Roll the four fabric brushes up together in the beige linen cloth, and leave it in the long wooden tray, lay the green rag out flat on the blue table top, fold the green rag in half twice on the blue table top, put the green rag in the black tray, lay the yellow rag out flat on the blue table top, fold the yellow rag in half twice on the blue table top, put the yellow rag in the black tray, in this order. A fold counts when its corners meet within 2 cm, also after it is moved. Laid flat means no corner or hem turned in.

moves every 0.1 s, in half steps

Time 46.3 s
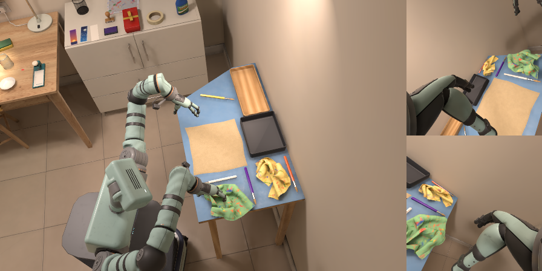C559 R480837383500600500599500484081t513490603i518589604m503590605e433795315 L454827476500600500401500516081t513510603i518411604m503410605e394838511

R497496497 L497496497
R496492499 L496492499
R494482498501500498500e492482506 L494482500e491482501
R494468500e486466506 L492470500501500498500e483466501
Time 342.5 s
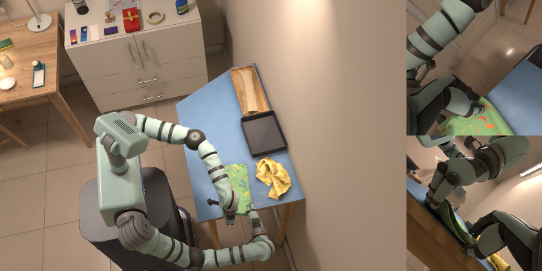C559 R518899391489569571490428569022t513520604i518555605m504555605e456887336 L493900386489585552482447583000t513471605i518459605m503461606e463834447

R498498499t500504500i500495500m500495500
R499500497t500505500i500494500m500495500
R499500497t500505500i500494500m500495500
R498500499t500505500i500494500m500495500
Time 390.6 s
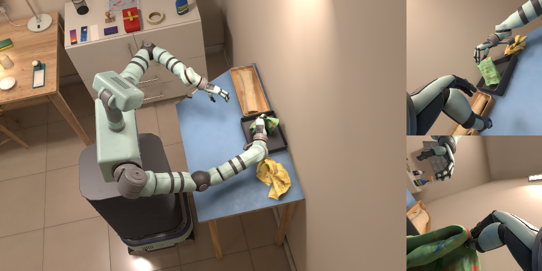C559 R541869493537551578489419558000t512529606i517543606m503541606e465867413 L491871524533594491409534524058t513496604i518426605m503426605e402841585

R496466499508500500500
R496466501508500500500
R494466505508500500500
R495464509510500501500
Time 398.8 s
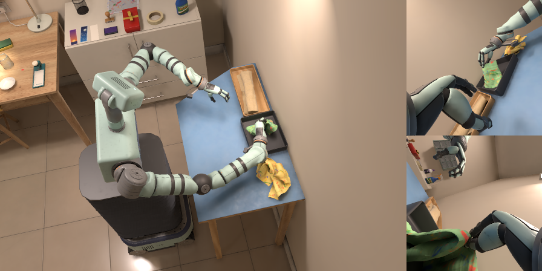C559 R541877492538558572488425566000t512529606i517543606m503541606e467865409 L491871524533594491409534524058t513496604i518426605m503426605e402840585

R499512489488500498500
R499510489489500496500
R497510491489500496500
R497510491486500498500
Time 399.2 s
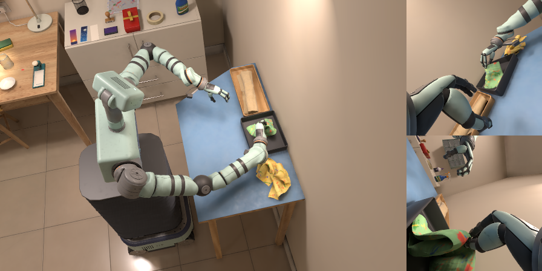C559 R542881490539564566487433573000t512529606i517543606m503541606e467865407 L491871524533594491409534524058t513496604i518426605m503426605e402840585

R499508489486500498500
R499506489488500498500
R498504493490500499500
R497502495492500498500
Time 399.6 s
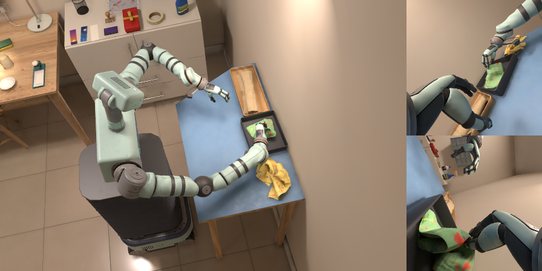C559 R542883488540569561486439578000t512529606i517543606m503541606e468863405 L491871524533594491409534524058t513496604i518426605m503426605e402840585

R497498495494500498500
hold
hold
hold
R498498493498500499500
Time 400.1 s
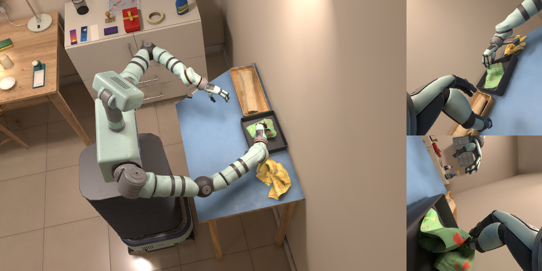C559 R542884488540570559485442580000t512529606i517543606m503541606e468863405 L491871524533594491409534524058t513496604i518426605m503426605e402840585

R499500489494500498500
R498504485490500499500
R499506483486500498500e508486488
R499506483486500498500
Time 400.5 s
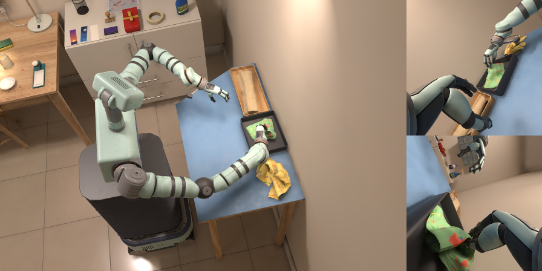C559 R543886485541574553485448584000t512529606i517543606m503541606e469862402 L491871524533594491409534524058t513496604i518426605m503426605e402841585

R500506481486500498500
R500508481486500498500
R499510483484500497500
R500510485484500497500
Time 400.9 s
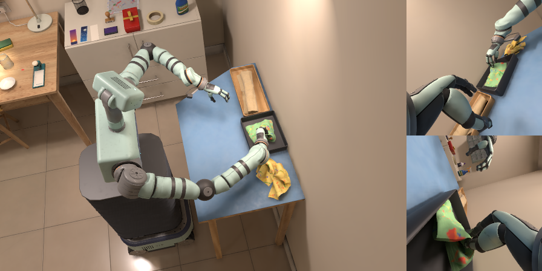C559 R543888481543579545484458589000t512529606i517543606m503541606e470860400 L491871524533594491409534524058t513496604i518426605m503426605e402840585

R500510485486500498500
R498512485486500498500
R498514487486500498500
R499514489486500498500
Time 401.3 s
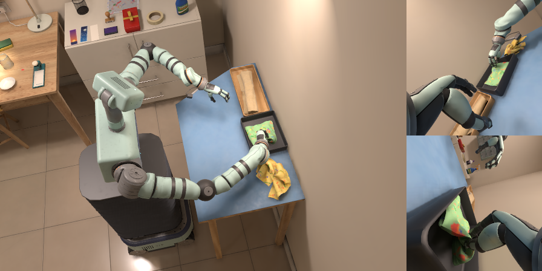C559 R544892478544582536483468593000t512529606i517543606m503541606e471858399 L491871524533594491409534524058t513496604i518426605m503426605e402840585

R499512489489500496500
R499508491492500498500
R498506493494500500500
hold
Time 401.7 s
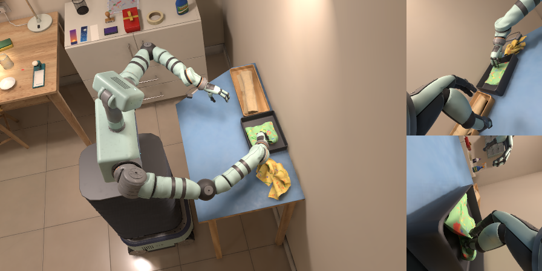C559 R544895477545584530483475595000t512529606i517543606m503541606e471858399 L491871524533594491409534524058t513496604i518426605m503426605e402840585

hold
hold
R496500499503500499500
R495504503504500499500
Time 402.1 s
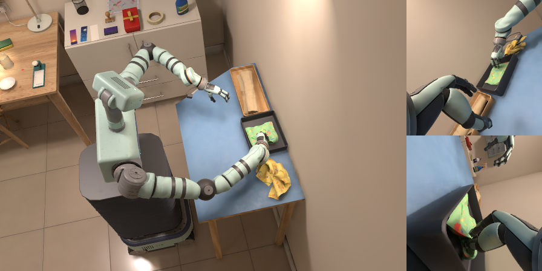C559 R544896477545584530483475595000t512529606i517543606m503541606e471858399 L491871524533594491409534524058t513496604i518426605m503426605e402840585

R494504506504500501500
R493504508504500501500
R492502512
R492498512
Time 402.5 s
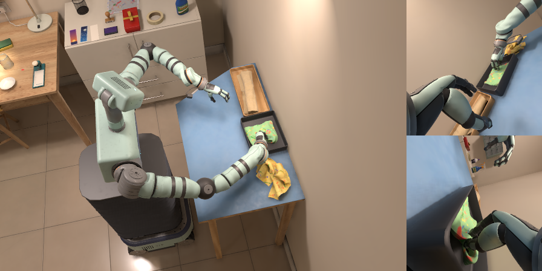C559 R543897479545583532483472595000t512529606i517543606m503541606e471859401 L491871524533594491409534524058t513496604i518426605m503426605e402841585

R493496515
R493496517
R493496517
R493496515
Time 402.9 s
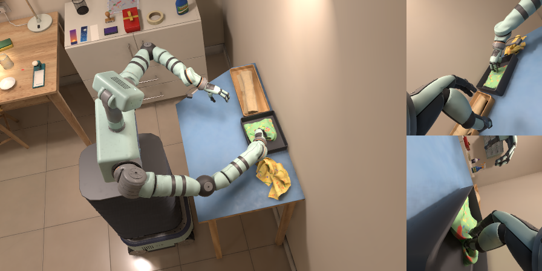C559 R542897483545583532483473595000t512529606i517543606m503541606e471859404 L491871524533594491409534524058t513496604i518426605m503426605e402841585

R494496513
R493496508
R494496505
hold
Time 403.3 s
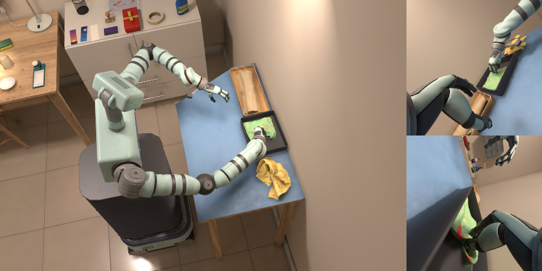C559 R542897486545583532483472595000t512529606i517543606m503541606e471859406 L491871524533594491409534524058t513496604i518426605m503426605e402841585

hold
hold
R497492495501500498500
R497488495504502495500
R497484495504502493500
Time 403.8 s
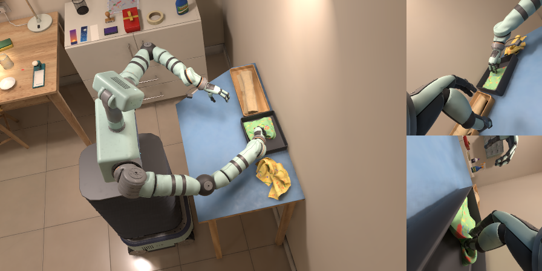C559 R542896485546582533483472594000t512529606i517543606m503541606e470859404 L491871524533594491409534524058t513496604i518426605m503426605e402840585

R497480495505502491500
R498480493505504489500
R497482495507504490500
R497482497508502488500e498504485
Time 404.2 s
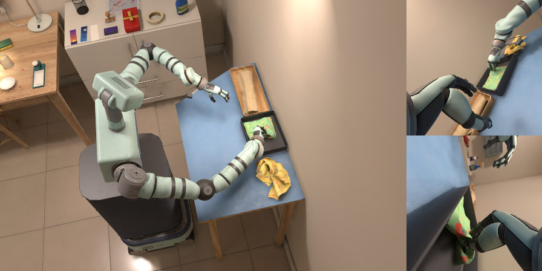C559 R542893485553577535483469594000t512529606i517543606m503541606e470861400 L491871524533594491409534524058t513496604i518426605m503426605e402840585

R497484497506502487500e498504485
R495486496506502487500
R497486495506500487500
R499486496505500491500
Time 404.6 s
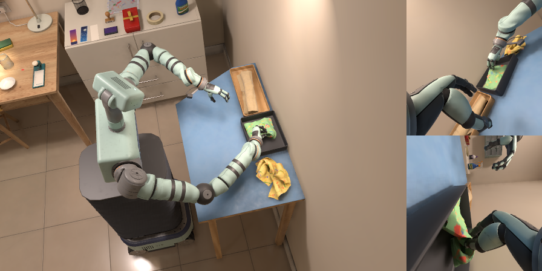C559 R542890485561570538481467592000t512529606i517543606m503541606e469863396 L491871524533594491409534524058t513496604i518426605m503426605e402841585

R497490497504500495500
R496494499501500496500
hold
hold
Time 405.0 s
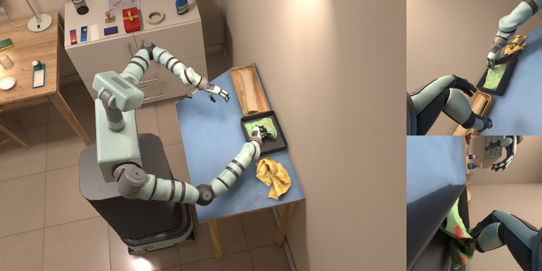C559 R542889485563568539480466592000t512529606i517543606m503541606e469863396 L491871524533594491409534524058t513496604i518426605m503426605e402841585

hold
R496494499505500504500
R497490501508498507500
R499484504512498510500
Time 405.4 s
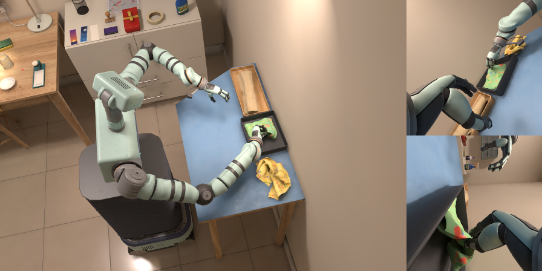C559 R542888485560568541480463591000t512529606i517543606m503541606e469864396 L491871524533594491409534524058t513496604i518426605m503426605e402841585

R498482506513498512500
R496480505515498513500
R496476507517498512500
R498476508517498512500
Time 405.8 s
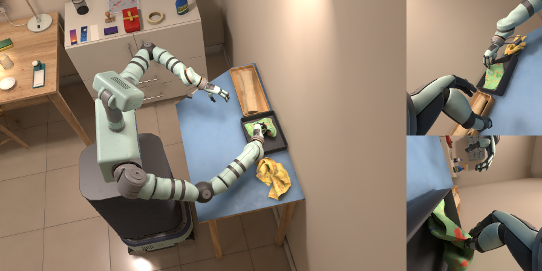C559 R542884487552568551483449585000t512529606i517543606m503541606e468864399 L491871524533594491409534524058t513496604i518426605m503426605e402841585

R498476508516498509500
R497472510517498507500
R495472509518498508500
R495472511518498508500
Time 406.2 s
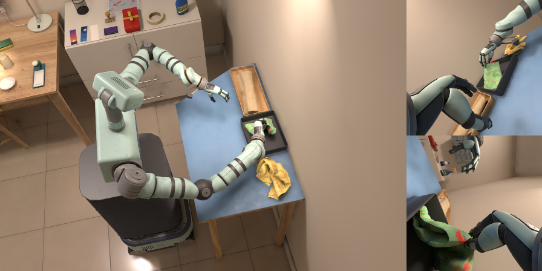C559 R541879490547564561486438577000t512529606i517543606m503541606e468865402 L491871524533594491409534524058t513496604i518426605m503426605e402841585

R495470509518496508500
R495466511519496506500
R496464511518498503500
R496460513520498504500
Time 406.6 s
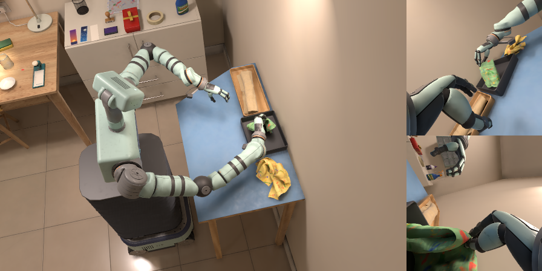C559 R541871494542557570487427567000t512529606i517543606m503541606e467865406 L491871524533594491409534524058t513496604i518426605m503426605e402841585

R494458513519498506500
R493460515519500506500
R493462515520500504500
R493462517520500502500
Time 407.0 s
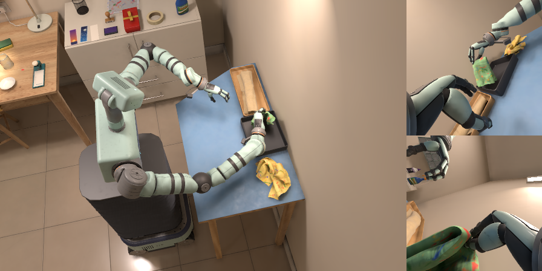C559 R540863498539548579490417555000t512529606i517543606m503541606e467865410 L491871524533594491409534524058t513496604i518426605m503426605e402841585

R494460519518500502500
R493460521518500503500
R492464520518500503500
R491474522518500503500
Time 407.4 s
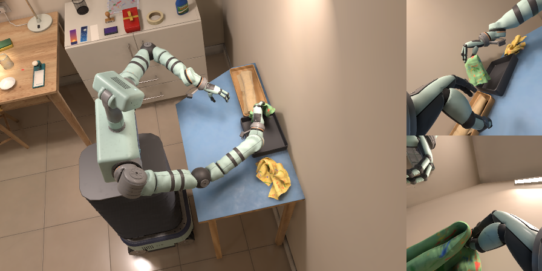C559 R539855503538538584492410544000t512529606i517543606m503541606e466864416 L491871524533594491409534524058t513496604i518426605m503426605e402841585

R492482527514500502500
R491492529512502502500
R490498531510502501500
R490504531508502500500
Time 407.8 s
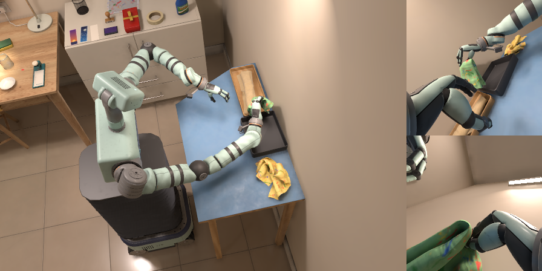C559 R538855511538531587494407536000t512529606i517543606m503541606e464863424 L491871524533594491409534524058t513496604i518426605m503426605e402841585

R491508529504502499500
R490508524503502499500
R493506517
R494502506502502501500
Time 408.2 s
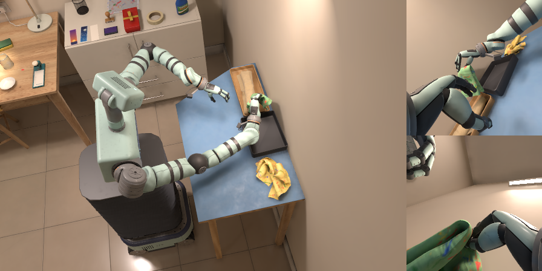C559 R537857516539529587494406534000t512529606i517543606m503541606e463859430 L491871524533594491409534524058t513496604i518426605m503426605e402841585

hold
R495494494500500500500
R497494495
hold
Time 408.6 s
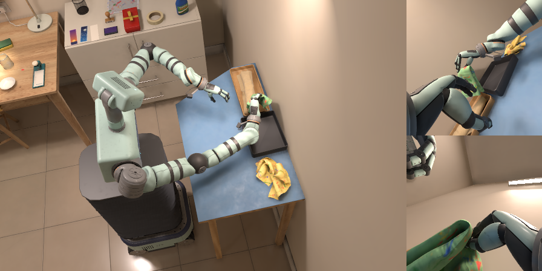C559 R537857516539529587494406534000t512529606i517543606m503541606e462859430 L491871524533594491409534524058t513496604i518426605m503426605e402841585

hold
hold
hold
hold
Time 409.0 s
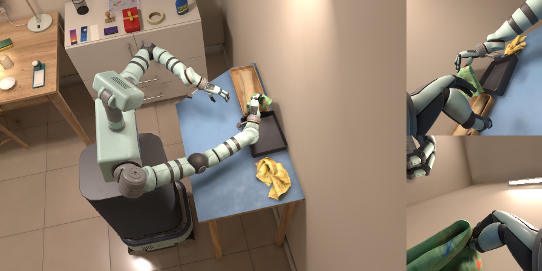C559 R537857516539529587494406534000t512529606i517543606m503541606e463858431 L491871524533594491409534524058t513496604i518426605m503426605e402841585

R494496494
hold
hold
hold
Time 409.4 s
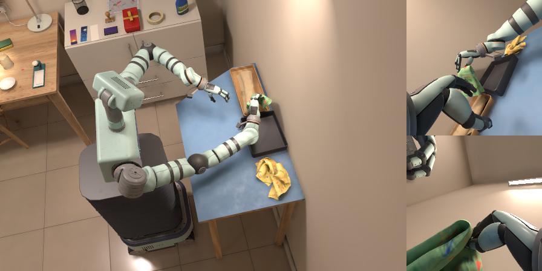C559 R537857516539529587494406534000t512529606i517543606m503541606e462859430 L491871524533594491409534524058t513496604i518426605m503426605e402841585

hold
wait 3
R495502494e508490496
R495508494498500499500
R498514493496500499500
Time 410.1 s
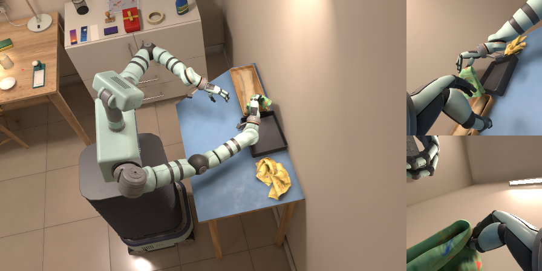C559 R537859516539529587494406535000t512529606i517543606m503541606e463859429 L491871524533594491409534524058t513496604i518426605m503426605e402840585

R497518491496500499500
R497520491494500498500
R497520489494500500500
R496518486492500500500
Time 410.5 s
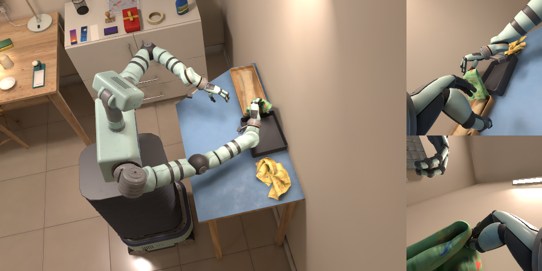C559 R537865514540533586493408539000t512529606i517543606m503541606e463858429 L491871524533594491409534524058t513496604i518426605m503426605e402841585

R497518484490498499500
R497520482488498498500
R498518480488498498500
R500518481488498498500
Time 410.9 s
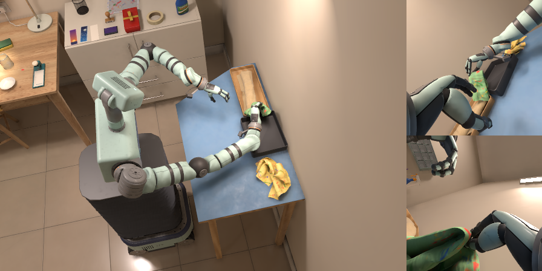C559 R538870511539540583491412547000t512529606i517543606m503541606e464860426 L491871524533594491409534524058t513496604i518426605m503426605e402841585

R500516481488498498500
R498516480487498500500
R498516480485498500500
R498514479485498500500
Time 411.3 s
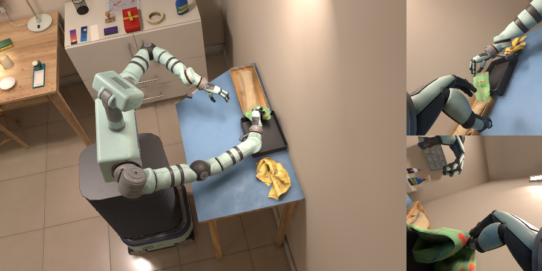C559 R538875508538548579490417555000t512529606i517543606m503541606e465861423 L491871524533594491409534524058t513496604i518426605m503426605e402841585

R500514479485496500500
R500514481486496498500
R498514479486500498500
R498514479484500497500
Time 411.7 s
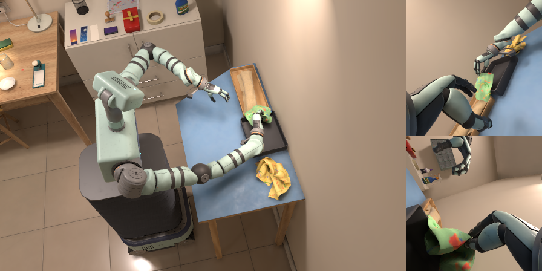C559 R539880503537557573488424564000t512529606i517543606m503541606e466862419 L491871524533594491409534524058t513496604i518426605m503426605e402840585

R498512480484500497500
R500510481484500497500
R499510483486500498500e510490482
R499510483486500498500
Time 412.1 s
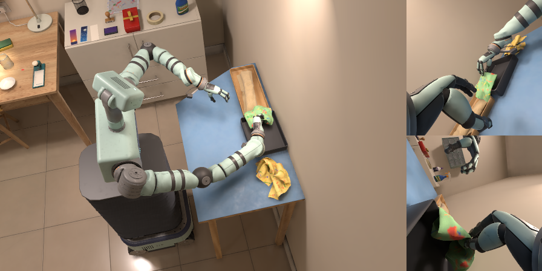C559 R540883500539564566487433573000t512529606i517543606m503541606e467862415 L491871524533594491409534524058t513496604i518426605m503426605e402840585

R499508483486500498500
R498504487490500499500
R497500491492500498500
R498498493
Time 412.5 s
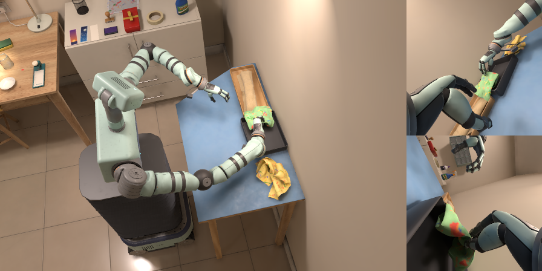C559 R540885498540568561486438577000t512529606i517543606m503541606e468861412 L491871524533594491409534524058t513496604i518426605m503426605e402840585

hold
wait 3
R496496499
hold
hold
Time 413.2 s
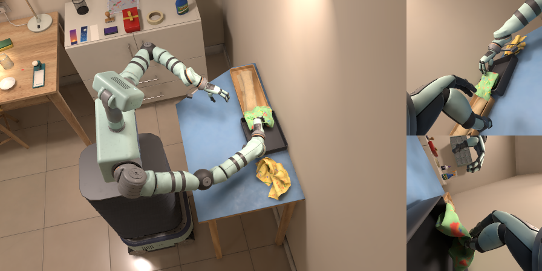C559 R540885498540568561486438577000t512529606i517543606m503541606e468861412 L491871524533594491409534524058t513496604i518426605m503426605e402840585

hold
R496496492
R498496487501502498500
R500496479500504494500
R499496477500504494500
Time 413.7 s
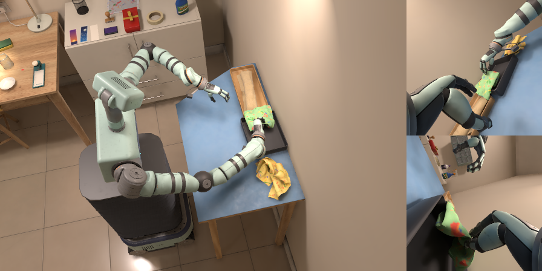C559 R540885496541568561486439578000t512529606i517543606m503541606e468862409 L491871524533594491409534524058t513496604i518426605m503426605e402840585

R497496476500504494500
R500498473500504494500
R500496475499504496500
R500498475499504496500
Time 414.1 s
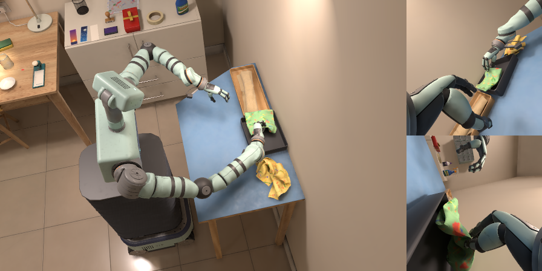C559 R541885490547566559486440579000t512529606i517543606m503541606e467865403 L491871524533594491409534524058t513496604i518426605m503426605e402840585

R500498475
R502496473501502496500
R502498473
R500498475499502497500
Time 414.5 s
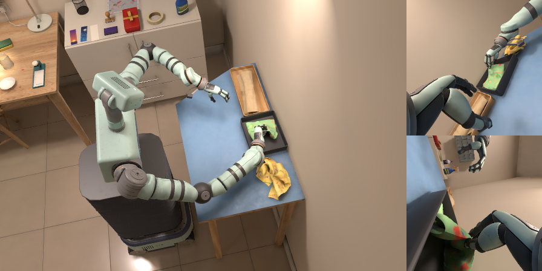C559 R542886485549564558485440579000t512529606i517543606m503541606e467867399 L491871524533594491409534524058t513496604i518426605m503426605e402840585

R499498477
R500496479
R501496484
R500498487
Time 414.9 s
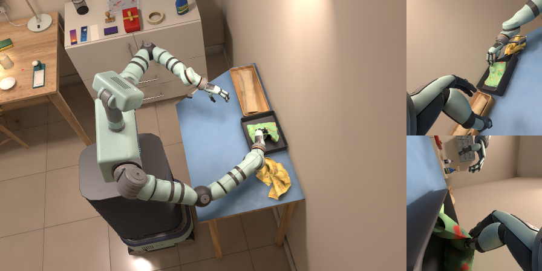C559 R543886481550565557486441579000t512529606i517543606m503541606e466868396 L491871524533594491409534524058t513496604i518426605m503426605e402840585

R499498491499500497500
hold
R496496499500500500500
hold
hold
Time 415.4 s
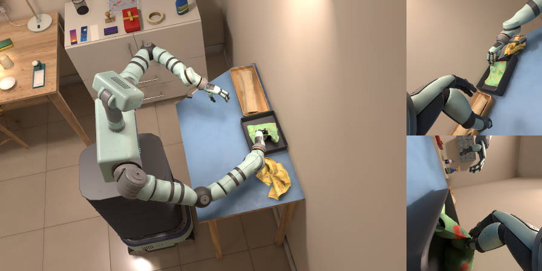C559 R543886480551565557485441580000t512529606i517543606m503541606e466868395 L491871524533594491409534524058t513496604i518426605m503426605e402840585

R497488503504500501500
R496480511505498504500
R495476517507498504500
R494472519511498505500
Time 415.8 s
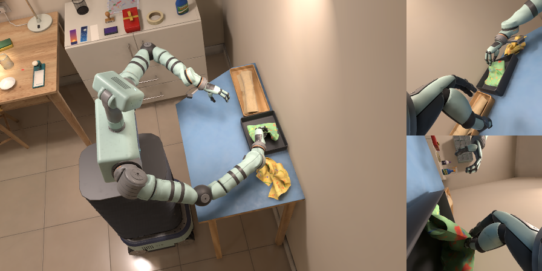C559 R542883483549564560486438577000t512529606i517543606m503541606e467867397 L491871524533594491409534524058t513496604i518426605m503426605e402840585

R493468521513498506500
R493466521513496504500
R495466522513496504500
R495466522513498504500
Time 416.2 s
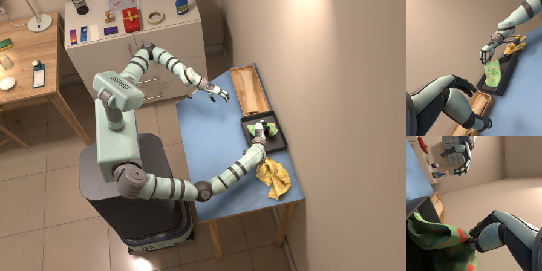C559 R542877488545560566487431571000t512529606i517543606m503541606e467866402 L491871524533594491409534524058t513496604i518426605m503426605e402840585

R494464519513498504500
R494464519513498504500e505488516
R495464517513498504500
R495464515515498505500
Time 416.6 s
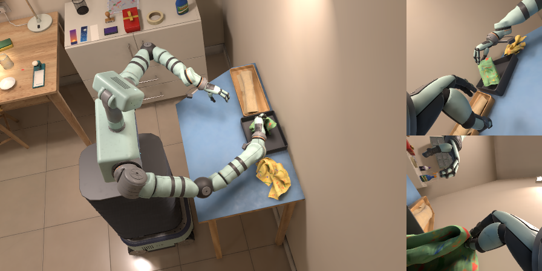C559 R541869493541554573488423563000t512529606i517543606m503541606e468864405 L491871524533594491409534524058t513496604i518426605m503426605e402841585

R495464517516500503500
R492464520516500503500
R492464520516500503500
R493464521516500503500
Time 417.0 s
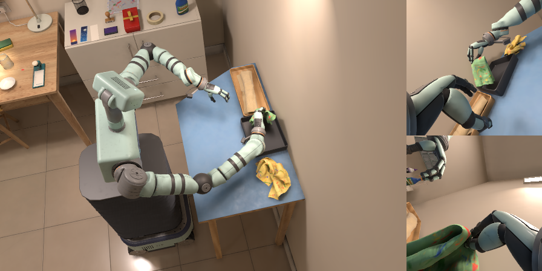C559 R540862498539546580490416553000t512529606i517543606m503541606e467864409 L491871524533594491409534524058t513496604i518426605m503426605e402841585

R493462521518500503500
R491464522518500502500
R492474525516500501500
R492484527514500502500
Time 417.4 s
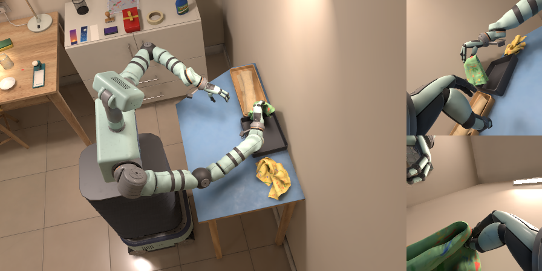C559 R539855504538536585492410542000t512529606i517543606m503541606e466863416 L491871524533594491409534524058t513496604i518426605m503426605e402841585

R491492529512502502500
R491498529510502501500
R491504529506502500500
R491506529504502499500
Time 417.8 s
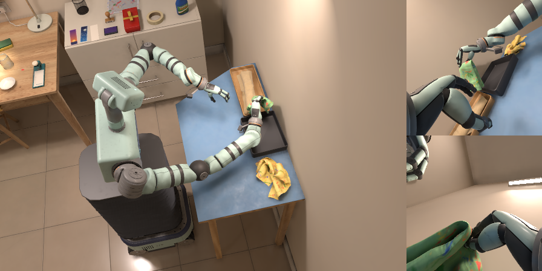C559 R538855511538531587493407536000t512529606i517543606m503541606e464861424 L491871524533594491409534524058t513496604i518426605m503426605e402841585

R490508524504502501500
R493506517
R494502506
hold
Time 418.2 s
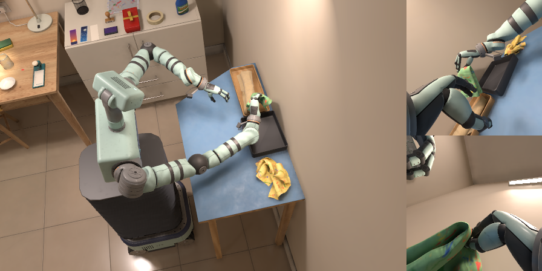C559 R537857516539529587494406534000t512529606i517543606m503541606e463859429 L491871524533594491409534524058t513496604i518426605m503426605e402841585

hold
hold
hold
hold
